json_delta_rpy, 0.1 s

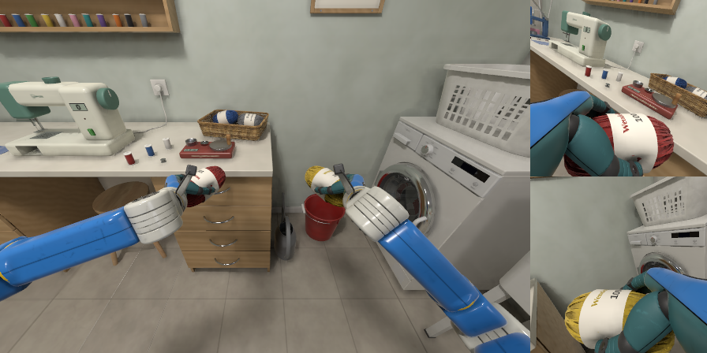R 571 -182 864, 71 46 -54, 54 -84 0, 57, tips 14 10 124, 21 81 125, 4 83 125. L 569 181 865, 71 -46 -53, -54 -84 0, 55, tips 15 -10 124, 22 -81 125, 4 -80 126. Base. Head 0 34. Camera 141 0 1192, 82 0 -57, 0 -100 0

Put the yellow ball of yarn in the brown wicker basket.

{"right": {"position": {"x": -0.1, "y": -0.3, "z": 9.0}, "grip": 0.45}, "left": {"position": {"x": 0.0, "y": 0.0, "z": 9.5}, "grip": 0.42}}
